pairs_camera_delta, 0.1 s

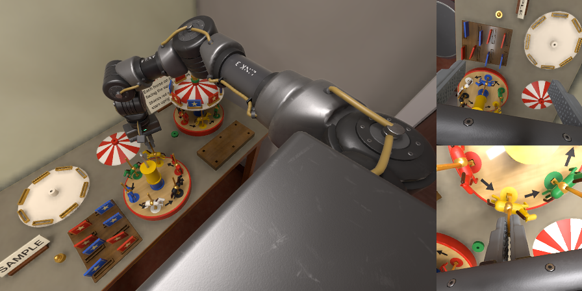R -258 -3 744, 0 60 80, -85 42 -32, 5. L -530 67 376, 0 60 80, -69 -58 44, 110. Base. Camera 763, 0 -60 -80

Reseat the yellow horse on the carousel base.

R: position x=+1 y=-8 z=-10 rotation rx=+0.0 ry=-0.1 rz=+0.1 grip=-5 | L: position x=+0 y=+0 z=-1 | base forward=+0 left=+0 turn_left=+0.0
